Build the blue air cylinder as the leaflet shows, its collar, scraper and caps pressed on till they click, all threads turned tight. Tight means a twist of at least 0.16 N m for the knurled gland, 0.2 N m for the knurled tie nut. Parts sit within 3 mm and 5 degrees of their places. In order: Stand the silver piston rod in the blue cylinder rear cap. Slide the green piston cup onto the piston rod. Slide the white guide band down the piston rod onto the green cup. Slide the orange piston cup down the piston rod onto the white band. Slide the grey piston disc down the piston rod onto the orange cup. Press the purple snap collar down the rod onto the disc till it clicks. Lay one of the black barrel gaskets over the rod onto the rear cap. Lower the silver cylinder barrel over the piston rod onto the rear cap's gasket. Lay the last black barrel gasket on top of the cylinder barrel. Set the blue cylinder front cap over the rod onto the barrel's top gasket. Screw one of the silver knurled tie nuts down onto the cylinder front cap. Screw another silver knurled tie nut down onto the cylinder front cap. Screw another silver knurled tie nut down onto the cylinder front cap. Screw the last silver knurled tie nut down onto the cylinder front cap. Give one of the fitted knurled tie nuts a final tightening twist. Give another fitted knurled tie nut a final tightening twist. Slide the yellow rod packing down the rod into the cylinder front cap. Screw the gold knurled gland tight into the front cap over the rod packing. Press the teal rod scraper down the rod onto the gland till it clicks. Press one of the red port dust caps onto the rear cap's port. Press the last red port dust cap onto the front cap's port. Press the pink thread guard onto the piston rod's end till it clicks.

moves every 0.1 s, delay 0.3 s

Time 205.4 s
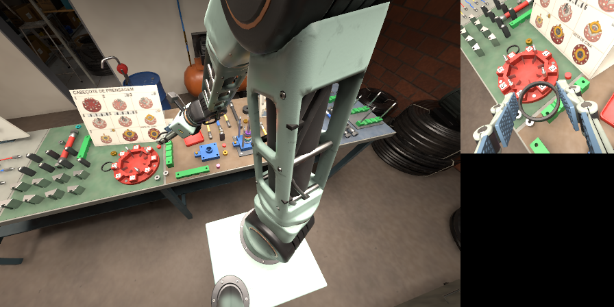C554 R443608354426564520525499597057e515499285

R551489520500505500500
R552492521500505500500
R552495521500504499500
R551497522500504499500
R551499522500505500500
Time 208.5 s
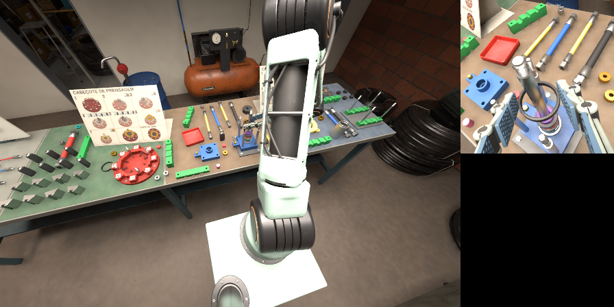C554 R527634389434564538550500587057e528522330

R500528500
R500520499
R500514499
R500511500
R500510500
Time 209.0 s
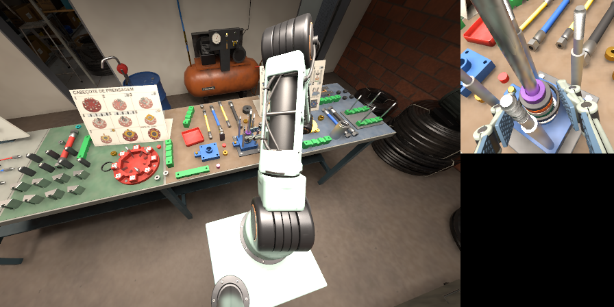C554 R527653389434564538550500587057e531534341

R500509500
R500508500
hold
hold
hold
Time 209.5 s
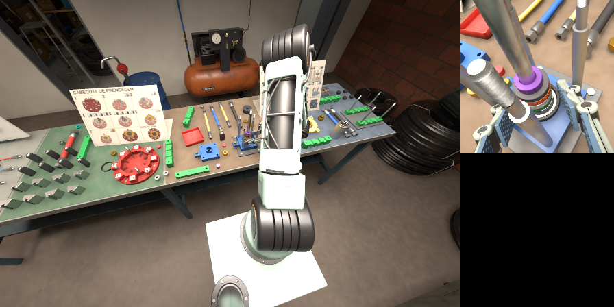C554 R527658389434565538550500587057e532538343

R500500500500500500510
R500500500500500500507
hold
hold
hold
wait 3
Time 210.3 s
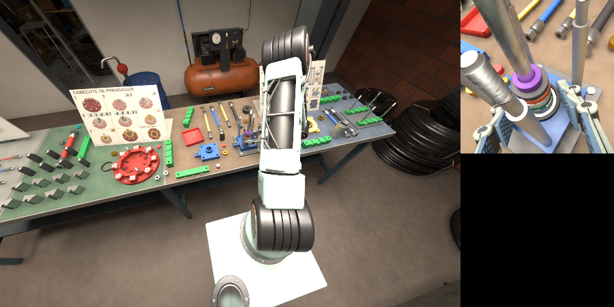C554 R527658389434565538550500587060e532538343

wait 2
R500489500
R500476500
R500461500e491472480
R500453500e490468474
R500447500e491465469
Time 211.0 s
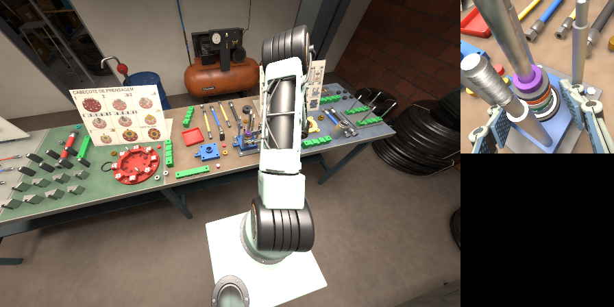C554 R527655389434565539550500587064e531534340

R500444500
R500443500
R499444499
R500445500
R504448500500499500539
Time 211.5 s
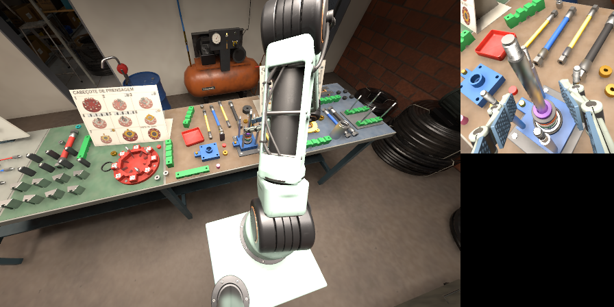C554 R527628389434565539550499586064e527515323

R522467499498498496500
R541488498495497493500e505503506
R553505498494496491500e507512521
R554514497494496490500
R554516496495496490500
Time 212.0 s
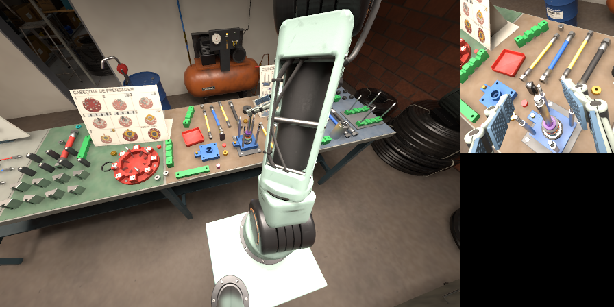C554 R533604388437569536549499587082e528508312

R556515496495496489500
R557515496495497489500
R556515496495497488500
R554515497495496489500
R555515497495496488500e517522520
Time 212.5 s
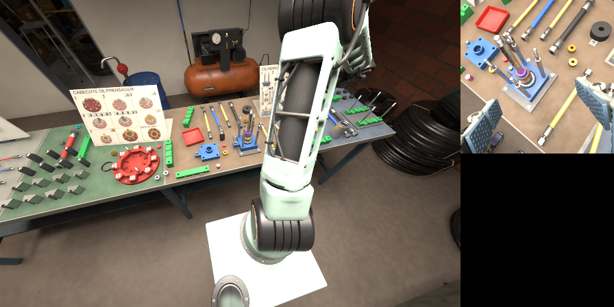C554 R563610386449583524542500591103e535517324

R556515496496497488500e516522518
R555514496496497488500
R555514496496497488500
R555515497496497488500
R556515496496496488500
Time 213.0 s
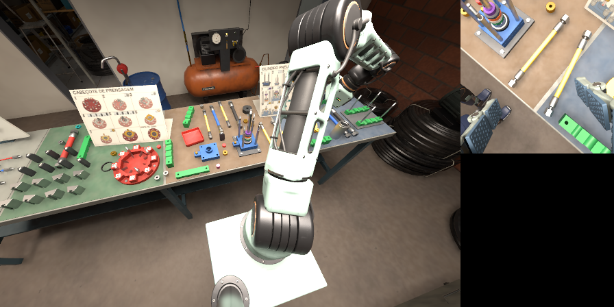C554 R593618384466593513536500593103e546529334

R556514497497496488500
R553513497497497488500
R547512497498497489500
R539510498498497491500e515519505
R532508498499498493500e512517504
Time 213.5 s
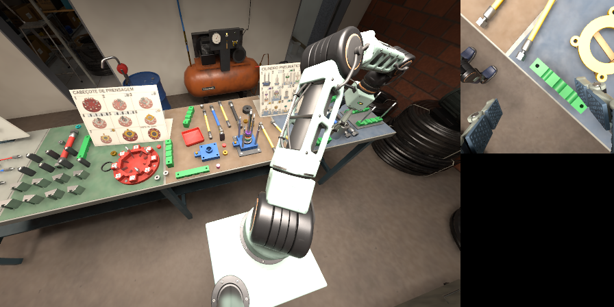C554 R623626382486599504529501596103e558541339

R521506499499499495500e507510502
R513503499500500496500e504505501
R506501500e501501500
R501501500500500499500
hold
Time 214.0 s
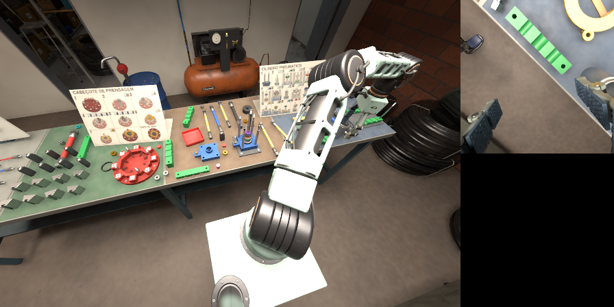C554 R640630381499600500526501597103e565549340

hold
hold
hold
B504496500
B510488500
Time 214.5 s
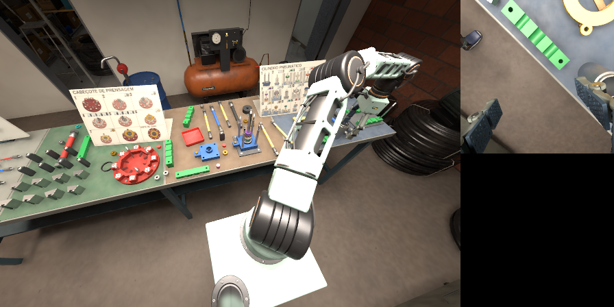C554 R641630381500600500526500597103e565549340

B517480500
B522474500
B526470500
B527468500
B527469500
B524472500
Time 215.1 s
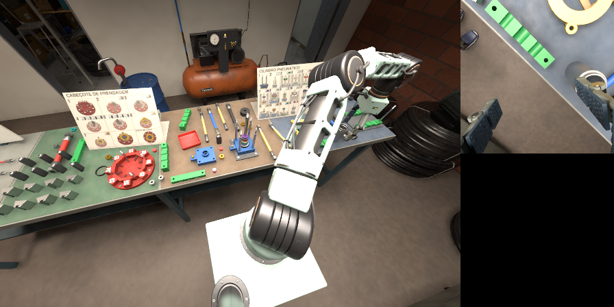C554 R641630381500600500526500597103e566549342

B520477500
B514484500
B508492500
hold
hold
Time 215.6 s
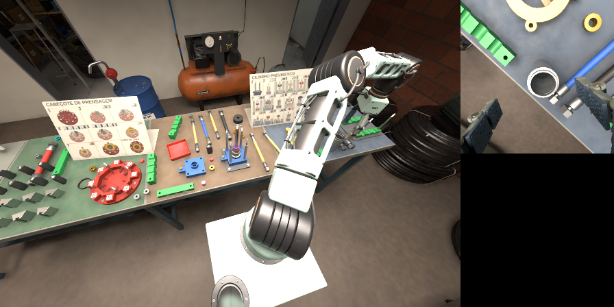C554 R641630381500600500526500597103e565549341

hold
hold
hold
hold
R501500499
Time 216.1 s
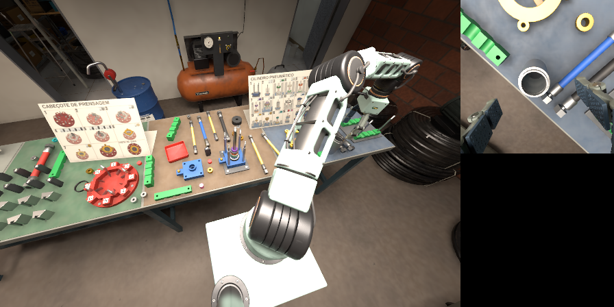C554 R641630381500600500526500597103e565549340

R501501498
hold
R500500500
hold
hold
R499510498500500500466
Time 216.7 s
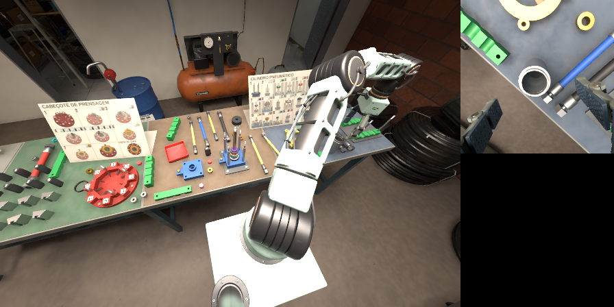C554 R641630381500600500526500597103e565549340

R498520497
R498526498
R499526499
R500525499
R500523499
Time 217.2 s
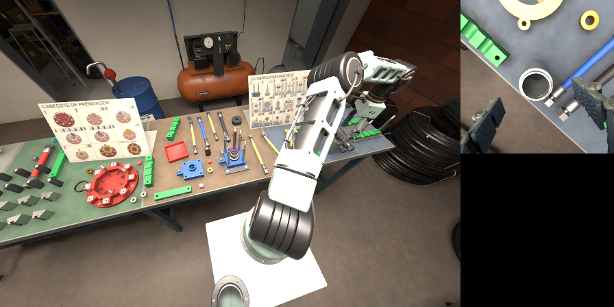C554 R641637380500600500526500597083e564550341

R500518500
R500512500
R500505500
hold
hold
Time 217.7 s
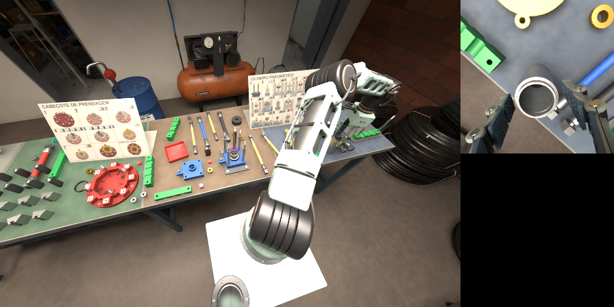C554 R641648380500600500526500597069e565555343

R500500500500500500476
hold
hold
hold
hold
hold
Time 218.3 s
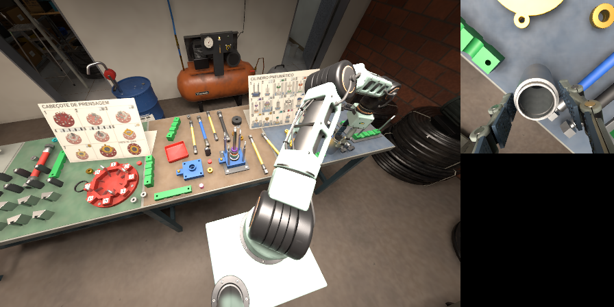C554 R641648380500600500526500597057e565555343

hold
hold
hold
hold
R500490500
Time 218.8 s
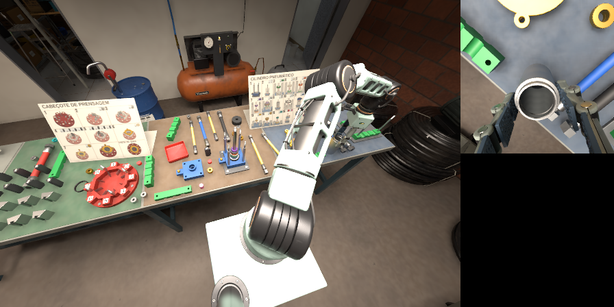C554 R641648380500600500526500597056e565555343

R499477500
R496463502501499499500
R491455503501498500500e488480496
R480455507500495500500e481479498
R470458511499493500500e475476497
R463461513499492500500
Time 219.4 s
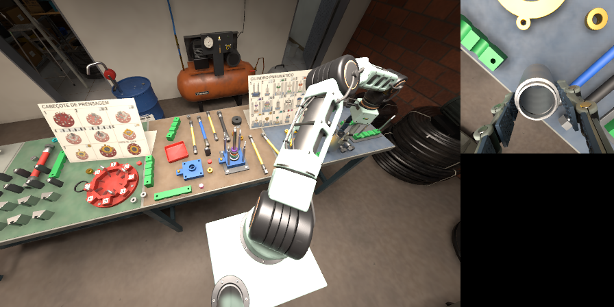C554 R639638380501600501525499597056e562548341

R462462513500491500500
R461463513500491501500
R462465513500492501500
R461463514500491500500
R461463513500491500500
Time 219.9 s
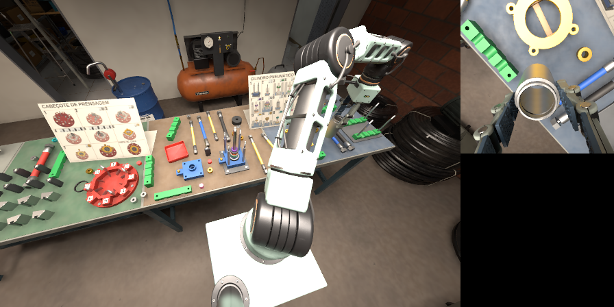C554 R622616386501600501511499599056e547535338

R465467512500493501500
R470470511500493501500
R475476509500494500500
R480481507500496500500
R486486505500497501500e493499500
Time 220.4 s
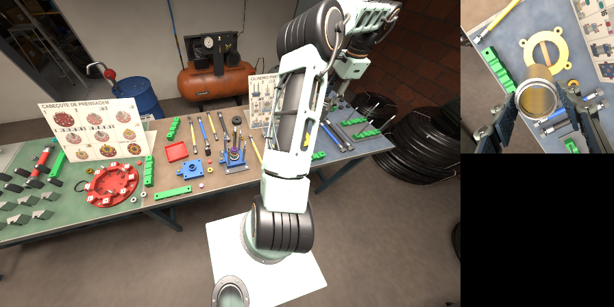C554 R602598393500600500496500600056e536526334

R492491503500498501500e496500501
R496496502
R498498500
hold
hold
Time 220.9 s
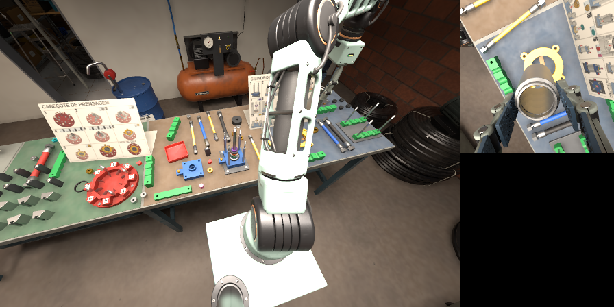C554 R594590396500600500490500599056e533525333

hold
B499502500
B498506500
B497511500
B496515500
B495518500
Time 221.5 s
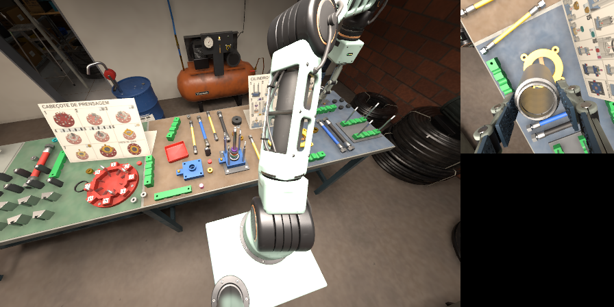C554 R594590396500600500490500599056e532525332

B494521500
B492525500
B491529500
B491531500
B491533500
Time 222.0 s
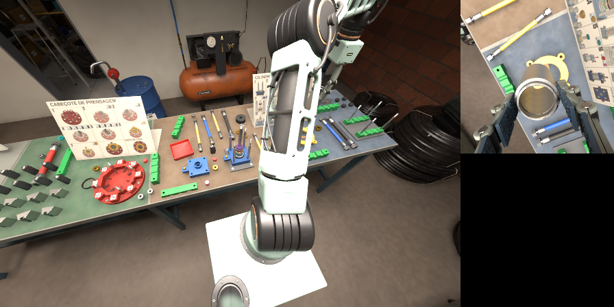C554 R594590396500600500490500599056e531525332

B490535500
B489537500
B489537500
B489538500
B489538500
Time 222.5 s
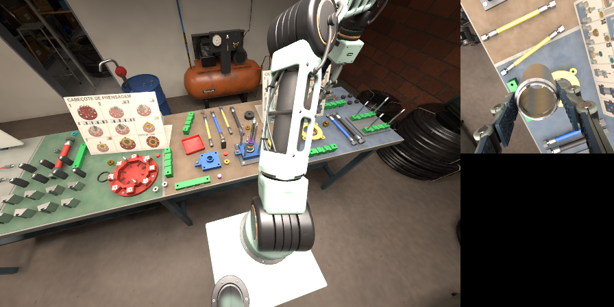C554 R594590396500600500490500599056e531525332

B489538500
B489537500
B490535500
B490534500
B491531500
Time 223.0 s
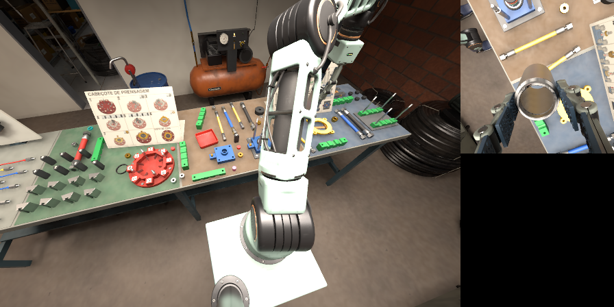C554 R594590396500600500490500599056e531525332

B491529501
B492526500
B493523500
B494520500
B496516500
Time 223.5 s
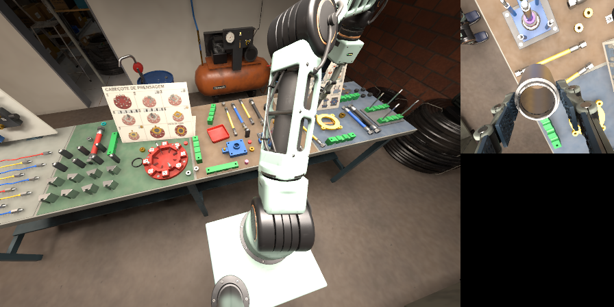C554 R594590396500600500490500599056e532525332

B497511500
B498507500
hold
hold
hold
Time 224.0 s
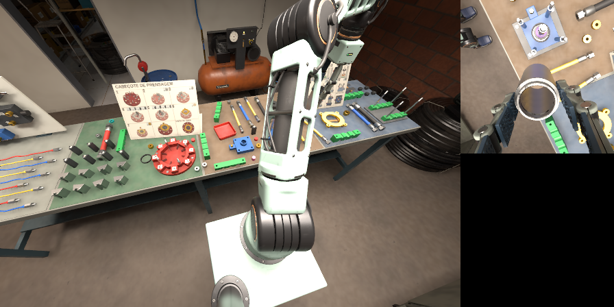C554 R594590396500600500490500599056e533525333

hold
hold
R492490502500498500500
R484482505500496500500
R472480509500494500500
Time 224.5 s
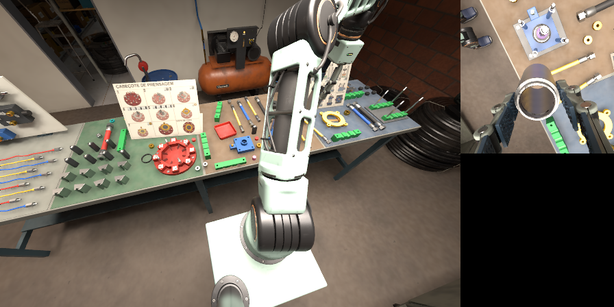C554 R594590396500600500490500599056e533525333

R464484512500493500500
R465490512500493500500
R470495510500494500500
R479498507500495500500
R487499504
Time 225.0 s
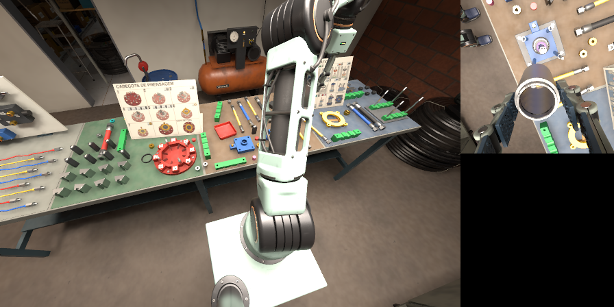C554 R581582400500600500480500598056e527522331

R494499502500499501500
hold
hold
hold
R500508499
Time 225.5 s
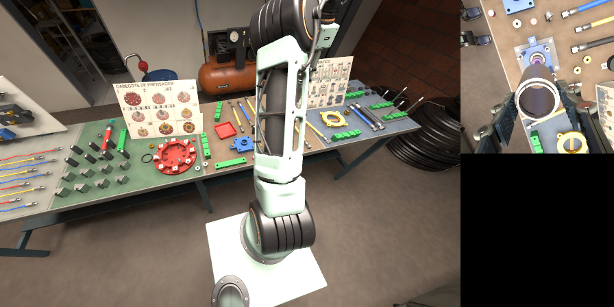C554 R573582403500600500474500597056e525522330

R500518499
R499529500
R499536500
R499544500500500499500e489507506
R500547500e490510509
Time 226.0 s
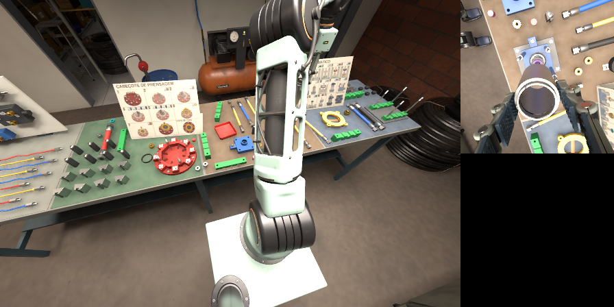C554 R573587403500600500475500597056e523522331

R500546499e494511509
R500539500e497509508
R500531499e498508507
R501523500e499507506
R500517499
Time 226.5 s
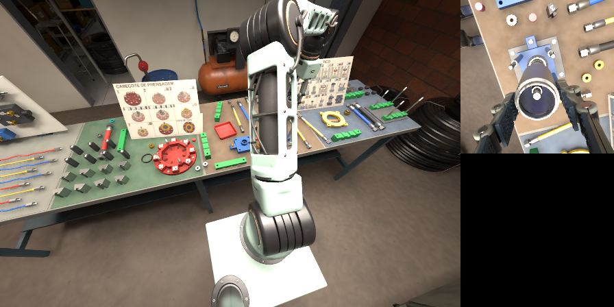C554 R572612403500600500475500597056e519527335

R500511499
R500508500
R500508500
R500510500
R500512500
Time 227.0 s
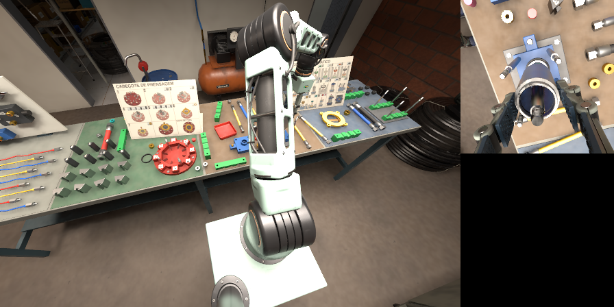C554 R573623403500600500475500597056e519530337

R500514500
R499515500
R500516499
R500515499
R500512500
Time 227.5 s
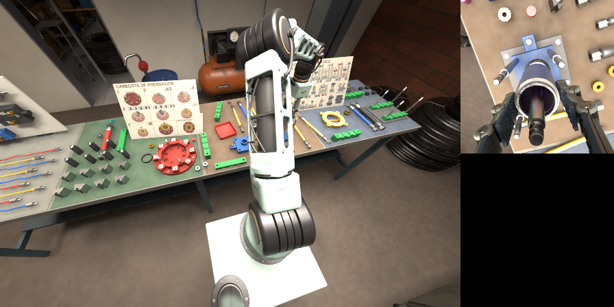C554 R573630403500600500475500597056e519533339

R500509500
hold
R500501500
hold
hold
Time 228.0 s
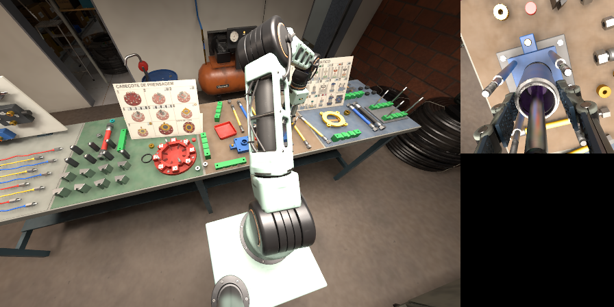C554 R573637403500600500475500597056e520535341

R500499499500500500510
R500499499500500500509
hold
hold
hold
